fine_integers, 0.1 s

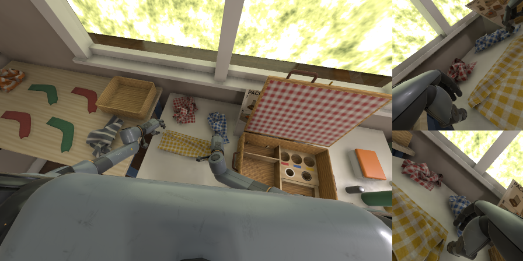R 448 -67 792, 30 -2 -95, 95 -7 30, 35, tips 17 20 124, 26 72 125, 6 72 125, -13 40 66. L 506 269 797, 24 -16 -96, -80 52 -29, 27, tips 17 -25 124, 26 -69 125, 6 -69 124, -13 -40 66. Base. Head 6 63. Camera 113 6 1601, 45 5 -89, 10 -99 0
44776,-6750,79177,21313,19738,3010,3541,1679,1985,12400,2578,7173,12487,560,7179,12462,-1310,4013,6643,50614,26889,79723,-14207,26154,-3925,2703,1698,-2524,12359,2551,-6879,12458,560,-6876,12432,-1308,-3983,6628,0,0,0,1008,10979

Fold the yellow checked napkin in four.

44557,-7473,80766,21326,19710,2995,5185,1677,1229,12393,2648,8060,12484,560,8100,12458,-1329,4012,6654,50552,27590,81109,-14202,26156,-3931,5077,1698,-1224,12359,2651,-8079,12458,560,-7996,12430,-1313,-3974,6627,3,0,-6,999,10977
